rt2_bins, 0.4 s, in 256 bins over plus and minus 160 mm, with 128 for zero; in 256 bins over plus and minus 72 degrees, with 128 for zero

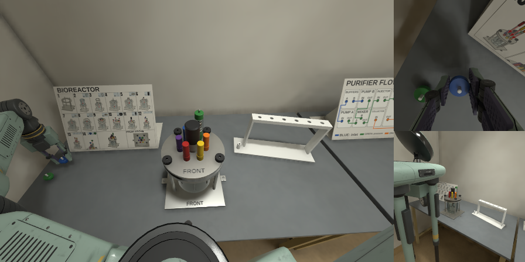R 779 381 830, 0 0 -100, 29 -96 0, 30. Base. Head -21 45. Camera 233 -29 1351, 67 -25 -70, -35 -94 0

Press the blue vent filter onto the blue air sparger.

0 105 77 170 128 128 137 255 128 128 128 128 128
